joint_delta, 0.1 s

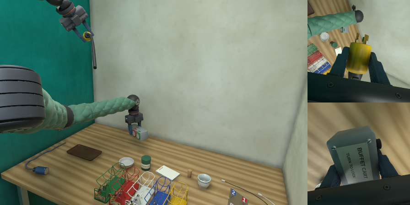R joints 63 12 81 59 114 86 106, 742 -860 112, -9 -6 -99, 10 -99 5, 56. L joints 136 -15 -107 78 -51 37 -94, 614 -549 712, 23 -61 -76, -7 -79 61, 37. Torso joints 850. Camera -441 -297 747, 82 -48 -31, -49 -87 4

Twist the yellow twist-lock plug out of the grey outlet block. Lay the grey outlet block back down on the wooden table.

R487521539454529463526490 L499500501499501502499464
